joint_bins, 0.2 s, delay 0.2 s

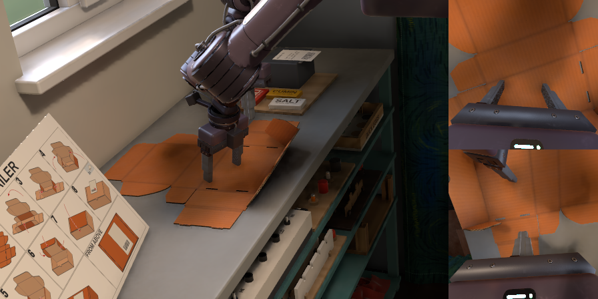R joints 82 22 -120 76 -52 3 53, 501 -116 71, 0 8 -100, 100 6 0, 0. L joints 45 21 -77 73 -54 -41 104, 489 52 16, 21 -6 -98, -28 -96 0, 80. Torso joints 946. Base. Camera -320 1284 774, 49 -76 -44, -87 -48 -14

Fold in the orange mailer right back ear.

122 113 120 100 124 134 121 0 128 128 128 128 128 128 128 184 128 128 128 128
